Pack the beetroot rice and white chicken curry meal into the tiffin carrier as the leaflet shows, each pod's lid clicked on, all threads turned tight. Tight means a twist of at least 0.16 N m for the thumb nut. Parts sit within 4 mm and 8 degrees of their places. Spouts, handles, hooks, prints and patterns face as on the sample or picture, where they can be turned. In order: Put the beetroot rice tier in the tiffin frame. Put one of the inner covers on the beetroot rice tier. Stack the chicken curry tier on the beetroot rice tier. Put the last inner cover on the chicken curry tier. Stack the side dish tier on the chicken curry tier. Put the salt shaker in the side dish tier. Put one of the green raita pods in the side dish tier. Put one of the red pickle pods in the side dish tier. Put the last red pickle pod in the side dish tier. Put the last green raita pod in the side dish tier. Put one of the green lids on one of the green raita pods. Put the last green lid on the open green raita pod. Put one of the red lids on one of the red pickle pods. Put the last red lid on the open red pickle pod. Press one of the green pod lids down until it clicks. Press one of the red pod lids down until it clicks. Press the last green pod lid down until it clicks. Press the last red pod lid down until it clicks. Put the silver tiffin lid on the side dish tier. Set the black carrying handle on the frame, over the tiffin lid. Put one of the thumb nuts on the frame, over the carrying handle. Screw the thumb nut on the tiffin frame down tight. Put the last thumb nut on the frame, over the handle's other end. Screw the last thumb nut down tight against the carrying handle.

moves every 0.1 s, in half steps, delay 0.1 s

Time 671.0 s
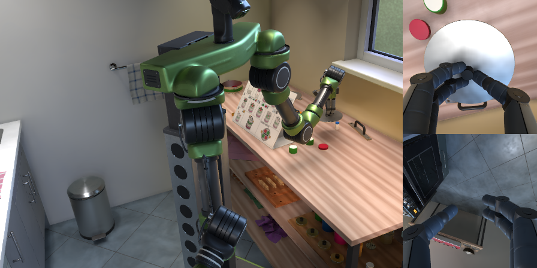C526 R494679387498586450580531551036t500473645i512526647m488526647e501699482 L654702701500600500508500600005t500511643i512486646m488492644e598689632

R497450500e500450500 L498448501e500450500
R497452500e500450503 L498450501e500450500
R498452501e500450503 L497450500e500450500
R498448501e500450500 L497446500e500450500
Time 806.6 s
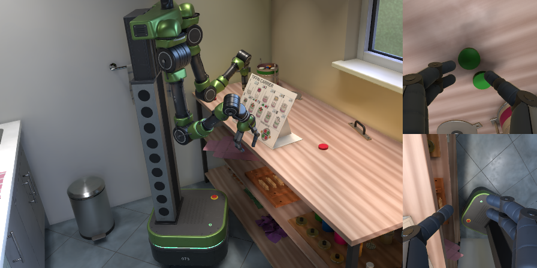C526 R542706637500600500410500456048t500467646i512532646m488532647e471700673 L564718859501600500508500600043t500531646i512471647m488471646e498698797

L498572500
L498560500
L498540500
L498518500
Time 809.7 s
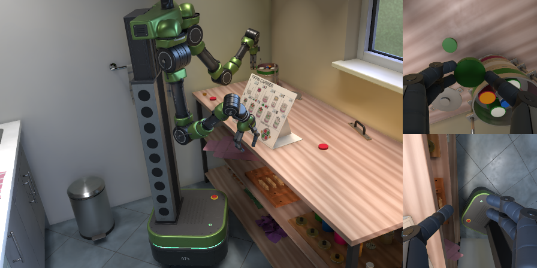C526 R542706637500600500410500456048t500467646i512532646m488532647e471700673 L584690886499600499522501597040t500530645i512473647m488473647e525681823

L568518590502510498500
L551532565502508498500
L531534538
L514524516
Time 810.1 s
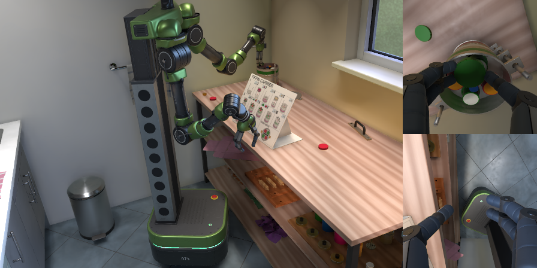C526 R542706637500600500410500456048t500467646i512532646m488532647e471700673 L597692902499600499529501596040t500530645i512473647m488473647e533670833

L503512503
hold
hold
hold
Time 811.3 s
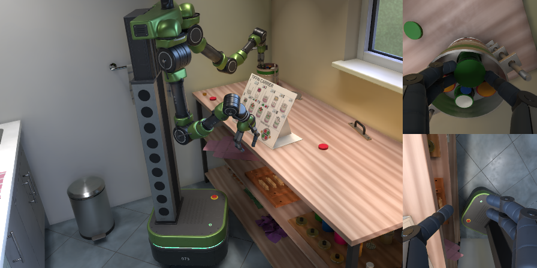C526 R542706637500600500410500456048t500467646i512532646m488532647e471700673 L599695904500600500529500596040t500530645i512473647m488473647e534669833

L495510497
L495514497
L496516499
L498514498
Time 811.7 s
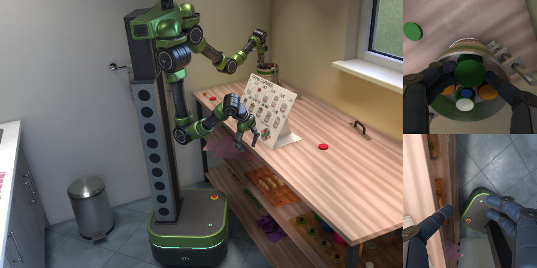C526 R542706637500600500410500456048t500467646i512532646m488532647e471700673 L599698904500600499530501595040t500530645i512473647m488473647e533670833

hold
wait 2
L498498498t500492498i500507498m500507498
L498498498500498500500t500497500i500502500m500502500
Lt500501500i500499500m500499500
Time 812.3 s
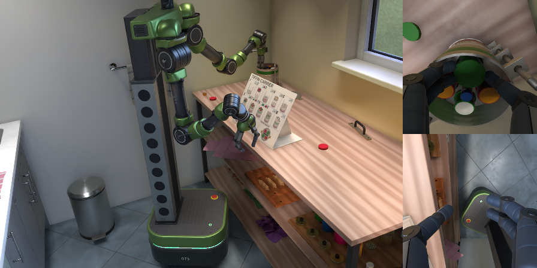C526 R542706637500600500410500456048t500467646i512532646m488532647e471700673 L599699904500600499530501595040t500530645i512473647m488473646e533670832

L498496498t500502500i500498500m500498500
L498488498t500503500i500497500m500497500
L497476497500502500500
L494458491t500501500i500498500m500498500
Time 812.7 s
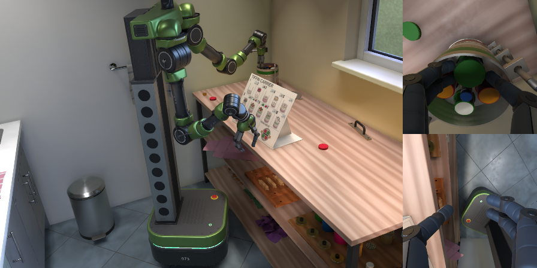C526 R542706637500600500410500456048t500467646i512532646m488532647e471700673 L598699904500600499529501596045t500532645i512470647m488471647e533670833

L488444480i500498500m500498500
L475440458
L461444435
L446464411
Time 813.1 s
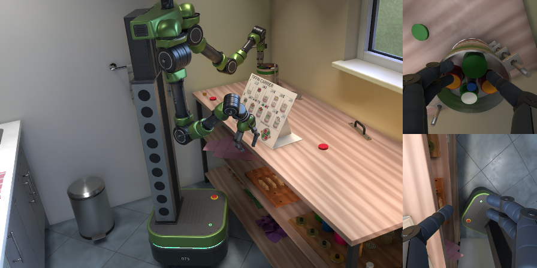C526 R542706637500600500410500456048t500467646i512532646m488532647e471700673 L597691901500600499530501595048t500533645i512468647m488468647e533670832

L439486396
L436518391500498500500
L439546396
L446576409
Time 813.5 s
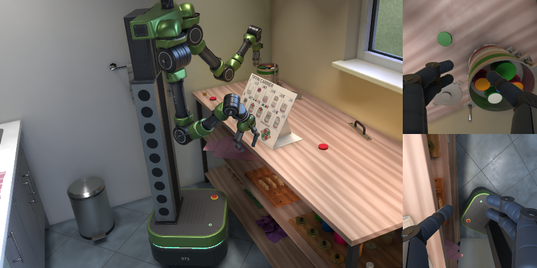C526 R542706637500600500410500456048t500467646i512532646m488532647e471700673 L587687884500600500530500595048t500533645i512468647m488468647e527680823

L455596426
L468610446
L478612464500500500500
L486594481
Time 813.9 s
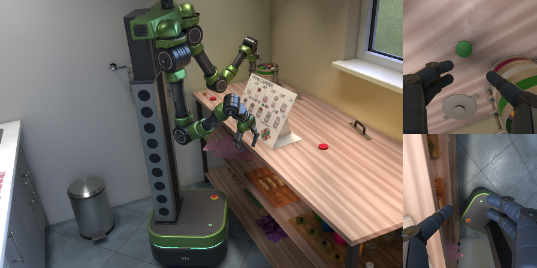C526 R542706637500600500410500456048t500467646i512532646m488532647e471700673 L579703870500600500529500596048t500533645i512468647m488468647e514691810

L492568490
L497536495
hold
hold
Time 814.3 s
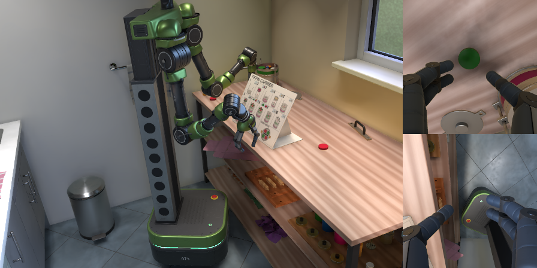C526 R542706637500600500410500456048t500467646i512532646m488532647e471700673 L577717868500600500529500596048t500533645i512468647m488468647e508695805

L498498500
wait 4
L498498500
hold
hold
L498518500t500504500i500496500m500496500
L498540500502498500500
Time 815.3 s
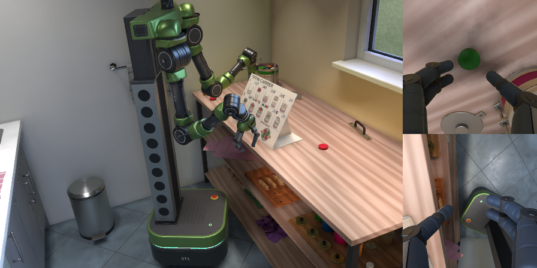C526 R542706637500600500410500456048t500467646i512532646m488532647e471700673 L577717868500600500529500596048t500533645i512468647m488468647e508695804

L498564498t500503500
L500572498
L498560498
L498540500
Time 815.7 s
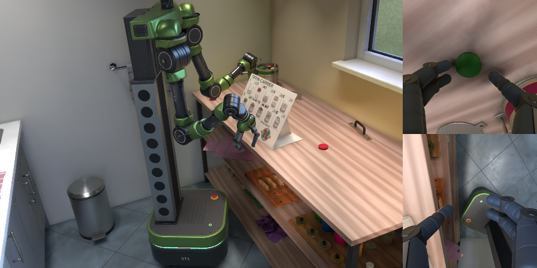C526 R542706637500600500410500456048t500467646i512532646m488532647e471700673 L577727868500600500528500596055t500537645i512464647m488465647e505696803

L498518500
hold
hold
L498500498
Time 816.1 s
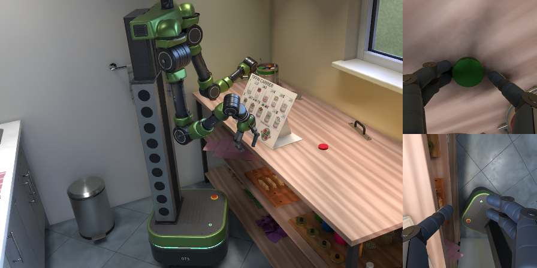C526 R542706637500600500410500456048t500467646i512532646m488532647e471700673 L577732868500600500528500596055t500537645i512464647m488465647e504696802

hold
hold
L498502498
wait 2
Lt500495500i500505500m500505500
L498502498500502500500
Lt500495500i500505500m500505500
Lt500495500i500505500m500505500
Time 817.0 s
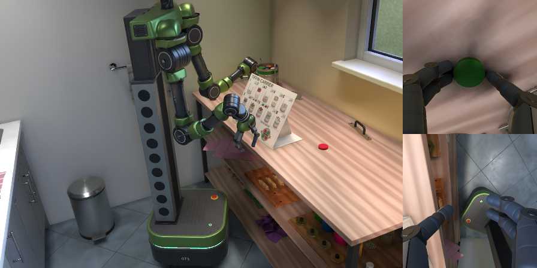C526 R542706637500600500410500456048t500467646i512532646m488532647e471700673 L577732867500600500529500596049t500533645i512467647m488467647e504696802

Lt500495500i500505500m500505500
Lt500495500i500505500m500505500
Lt500499500i500501500m500501500
Lt500496499i500503499m500503499
Lt500491498i500506499m500506499
L498500500t500488497i500509498m500509498
L498486500t500489497
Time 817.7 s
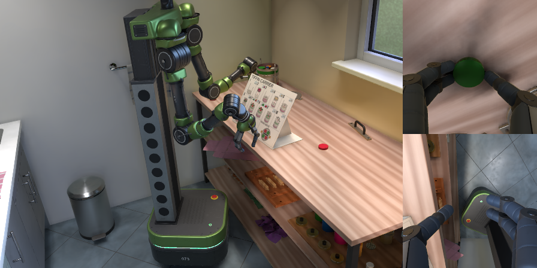C526 R542706637500600500410500456048t500467646i512532646m488532647e471700673 L577732868500600500529500596042t500529645i512470646m488470646e504696802

L498466500500498500500i500510498m500510498
L500438502
L502414502500502500500
L507392505500504500500
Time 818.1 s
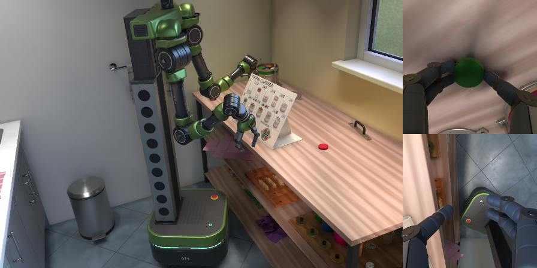C526 R542706637500600500410500456048t500467646i512532646m488532647e471700673 L577728868500600500528500596040t500528645i512471646m488471646e505696802

L512378508500504500500
L520370516500504500500
L529372522500506500500
L544378535500506500500
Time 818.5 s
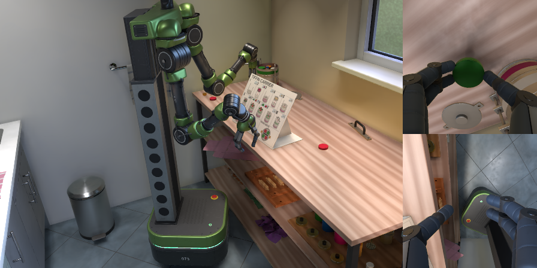C526 R542706637500600500410500456048t500467646i512532646m488532647e471700673 L580707869500600500531500595040t500528645i512471646m488471646e512692808

L559390545500506500500
L575410555500506500500
L590434565500506500500
L599464573
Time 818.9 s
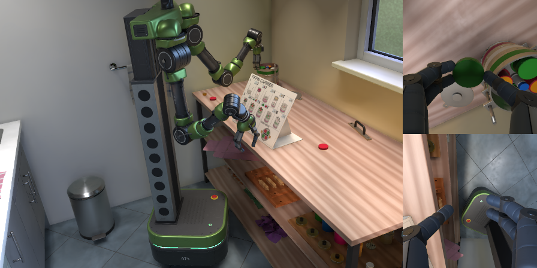C526 R542706637500600500410500456048t500467646i512532646m488532647e471700673 L590687877500600500534500594040t500528645i512471646m488471646e527682819

L602492576500504500500
L599524573500506498500
L590548567502506498500
L566562549
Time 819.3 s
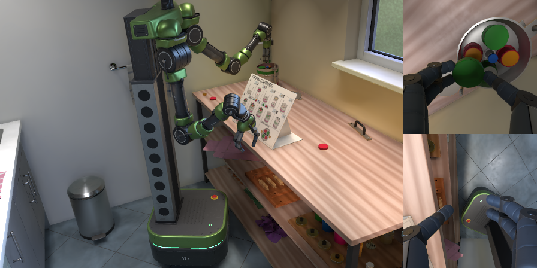C526 R542706637500600500410500456048t500467646i512532646m488532647e471700673 L608684890499600499537501593040t500528645i512471646m488471646e540667829

L541562530502502498500
L519542512
L505520503
hold
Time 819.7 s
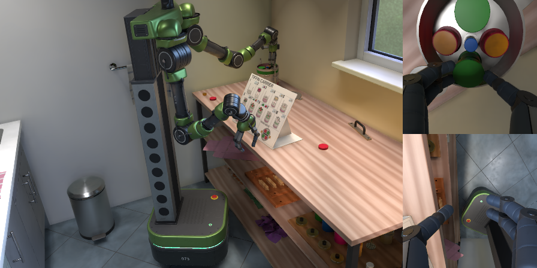C526 R542706637500600500410500456048t500467646i512532646m488532647e471700673 L618695897499600499539501592040t500528645i512471646m488471646e544660832

hold
L498500498
hold
L498502498502500500500
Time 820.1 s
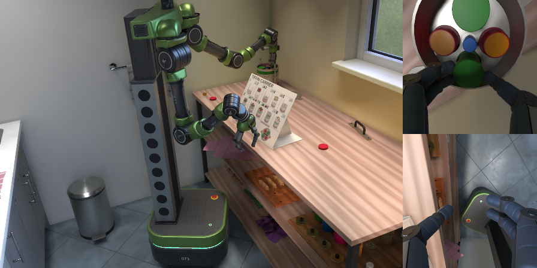C526 R542706637500600500410500456048t500467646i512532646m488532647e471700673 L618695898500600500539500592040t500528645i512471646m488471646e544661832

L498504498
L498510498502502498500
L498514500502502498500
L498516500
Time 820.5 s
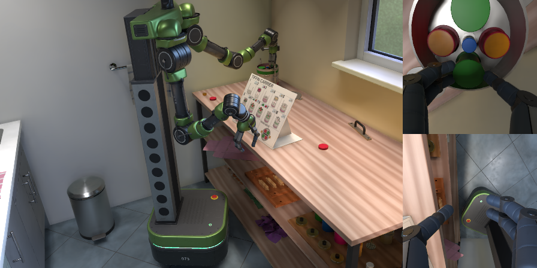C526 R542706637500600500410500456048t500467646i512532646m488532647e471700673 L618697898500600501539499592040t500528645i512471646m488471646e543662831

L498512498
L498508498
hold
hold
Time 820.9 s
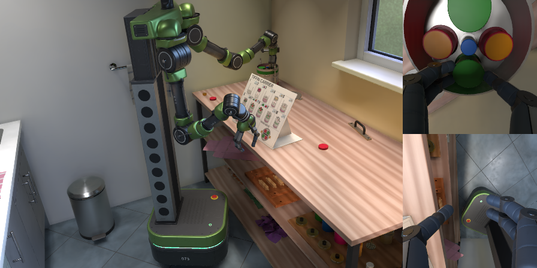C526 R542706637500600500410500456048t500467646i512532646m488532647e471700673 L618699898501600501540499592040t500528645i512471646m488471646e542663831

hold
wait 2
L498496498
L498494498
hold
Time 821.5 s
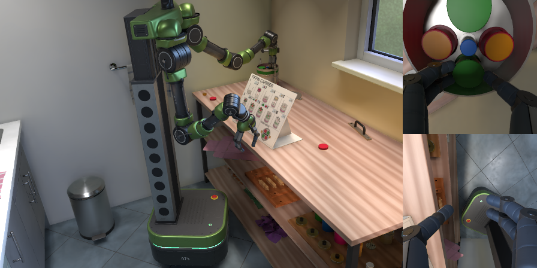C526 R542706637500600500410500456048t500467646i512532646m488532647e471700673 L618700898501600501540499592040t500528645i512471646m488471646e542663831

hold
hold
Lt500493499i500507499m500507499
L498496498500498500500t500498500i500502500m500502500
Lt500501500i500499500m500499500
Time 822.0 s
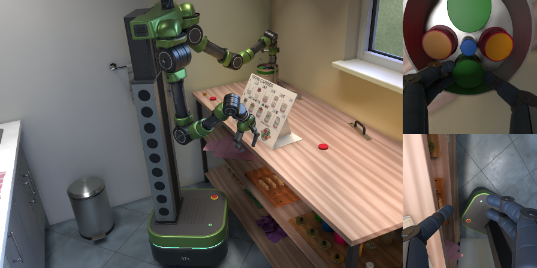C526 R542706637500600500410500456048t500467646i512532646m488532647e471700673 L618699898501600501540499592041t500528645i512471647m488471647e542663831

Lt500502500i500498500m500498500
L498486498t500502500i500498500m500498500
L500474500499498496500
L504452501497488486500
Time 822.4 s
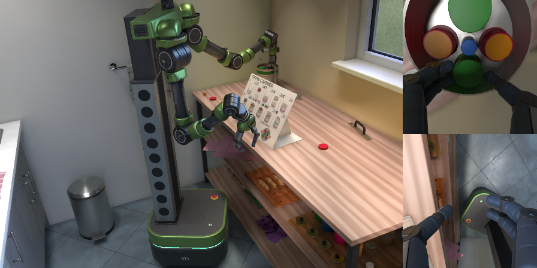C526 R542706637500600500410500456048t500467646i512532646m488532647e471700673 L618698898501600501539499592045t500531645i512468647m488469647e543662831

L509438506493476475500t500502500
L517426511486460462500
L520422518479450451500
L523418522476444446500
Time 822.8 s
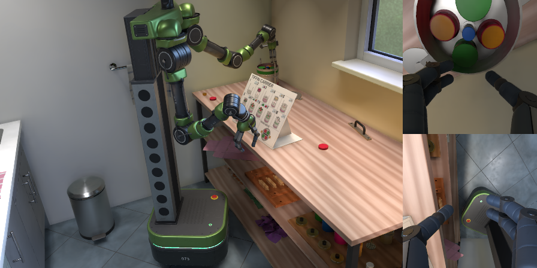C526 R542706637500600500410500456048t500467646i512532646m488532647e471700673 L621688899518598497523499597047t500532645i512468647m488468647e542661833

L524414526475440442500
L520408528475440442500
L519404531473442442500
L513402532473444442500
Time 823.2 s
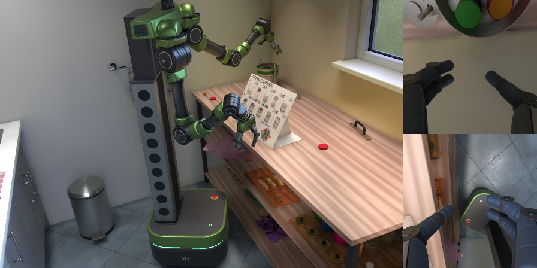C526 R542706637500600500410500456048t500467646i512532646m488532647e471700673 L626672904553585496488512598047t500533645i512468647m488468647e540660837

L511400532471446443500
L505400534472448445500
L501400533470448445500
L496404531470450447500
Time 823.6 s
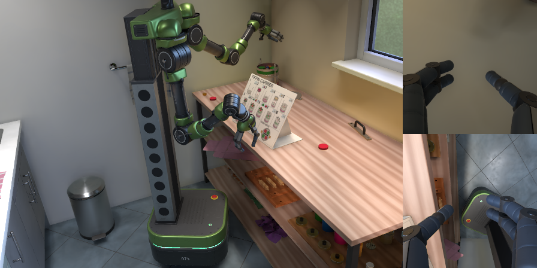C526 R542706637500600500410500456048t500467646i512532646m488532647e471700673 L629654911579561505465537586047t500533645i512468647m488468647e538658841

L494406530468452447500
L492410528469456449500
L489412527469458449500
L487420525467458452500
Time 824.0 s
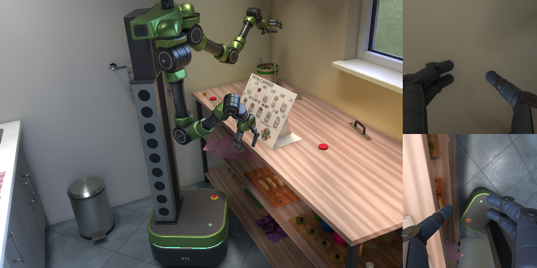C526 R542706637500600500410500456048t500467646i512532646m488532647e471700673 L628637917591536521459565564047t500533645i512468647m488468647e537657843

L484424522466460454500
L485432517466462456500
L484438514466464458500
L486446511465466460500
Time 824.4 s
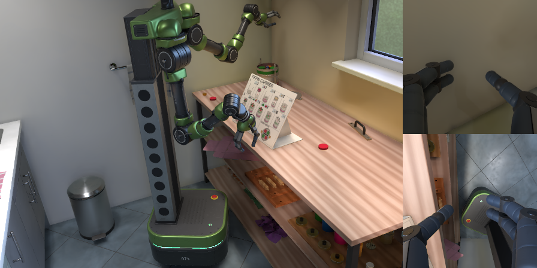C526 R542706637500600500410500456048t500467646i512532646m488532647e471700673 L626624921591516539468586539047t500533645i512468647m488468647e537656845

L485452507468470464500
L489468504477480476500
hold
L498492498497498497500
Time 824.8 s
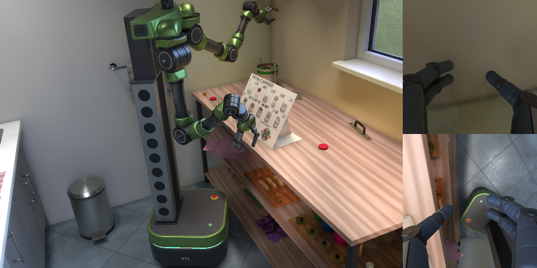C526 R542706637500600500410500456048t500467646i512532646m488532647e471700673 L624617923585507551481596518047t500533645i512468647m488468647e537654845

hold
hold
hold
L493486497487490486500
L491476498474480475500
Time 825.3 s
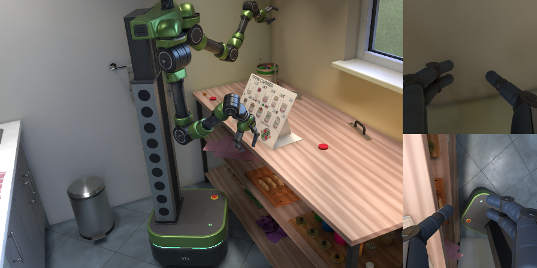C526 R542706637500600500410500456048t500467646i512532646m488532647e471700673 L624616923585507552482597517047t500533645i512468647m488468647e537654845

L491472496465472469500
L492474493460472468500
L496480489458472468500
L499486484454472469500
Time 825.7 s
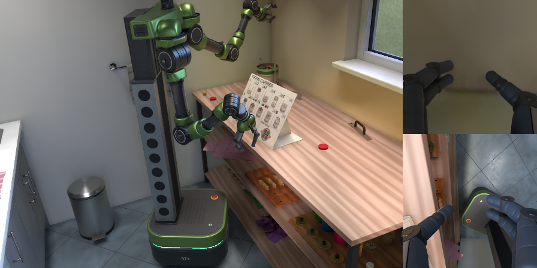C526 R542706637500600500410500456048t500467646i512532646m488532647e471700673 L623612923577504564500600494047t500533645i512468647m488468647e538654845

L501492477453472469500
L506498472451472472500
L510506461447472472500
L514514452441470474500
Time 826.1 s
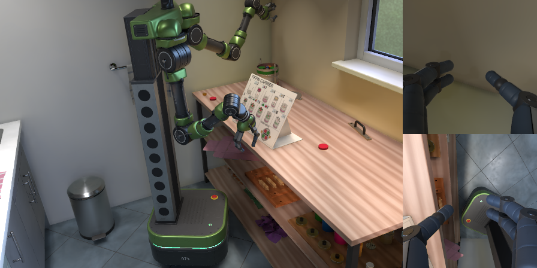C526 R542706637500600500410500456048t500467646i512532646m488532647e471700673 L624611919566511574521592467047t500533645i512468647m488468647e541652843

L521524436438470477500
L526532423432470480500
L531540405429468484500
L534546390424468488500
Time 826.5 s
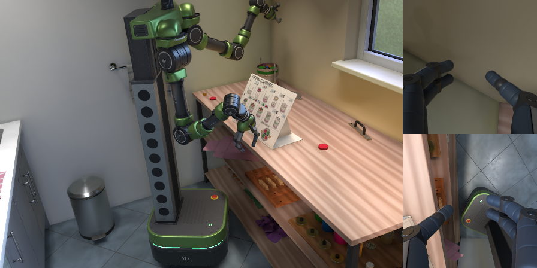C526 R542706637500600500410500456048t500467646i512532646m488532647e471700673 L628617908554533577542569441047t500533645i512468647m488468647e545651840

L538550371423468494500
L537552357422470498500
L532550346426470506500
L527548341428472509500
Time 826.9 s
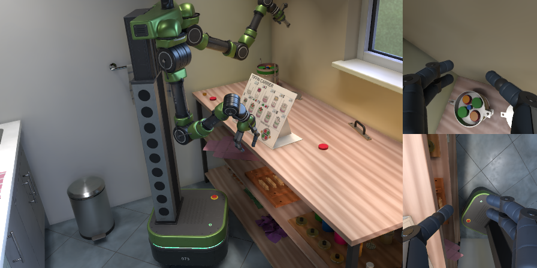C526 R542706637500600500410500456048t500467646i512532646m488532647e471700673 L635627885542565563557535426047t500533645i512468647m488468647e552649833

L521542338432472515500
L516538335434474518500
L509532332440476523500
L503526332442476527500
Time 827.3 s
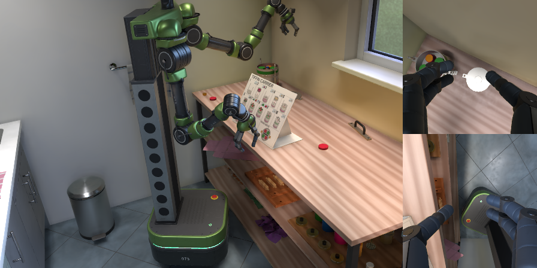C526 R542706637500600500410500456048t500467646i512532646m488532647e471700673 L639636855526590536568509427047t500533645i512468647m488468647e558647824

L496518337447478528500
L492514346453478528500
L490508377464484524500
L489504412473488518500
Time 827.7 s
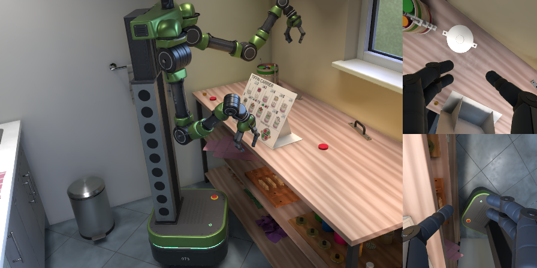C526 R542706637500600500410500456048t500467646i512532646m488532647e471700673 L638640826507599508577500436047t500533645i512468647m488468647e563645814

L492500453
L494500481493496506500
hold
hold
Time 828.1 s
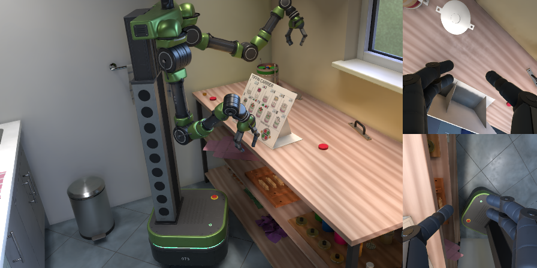C526 R542706637500600500410500456048t500467646i512532646m488532647e471700673 L637640817500600499580500440047t500533645i512468647m488468647e564645811

hold
B501499500
B503494500
B506487500
B510480500
